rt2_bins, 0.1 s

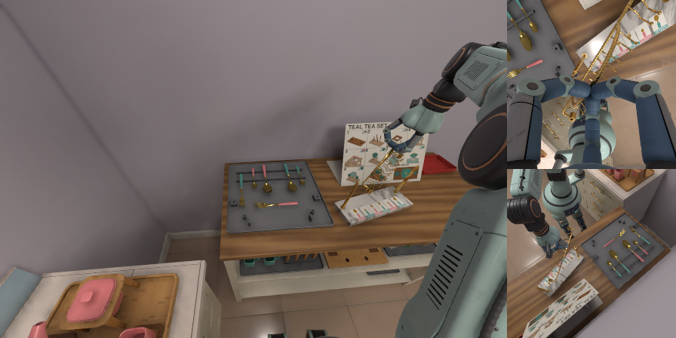R 493 -285 321, 9 9 -99, -79 -60 -13, 1, tips 0 -10 132, 6 5 133, -6 5 132. Base. Head -3 44. Camera 55 205 673, 72 -4 -69, -6 -100 0

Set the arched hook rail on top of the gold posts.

0 134 117 124 125 127 108 254 128 128 128 128 128 128 128 128 128 128 128 128 128 128
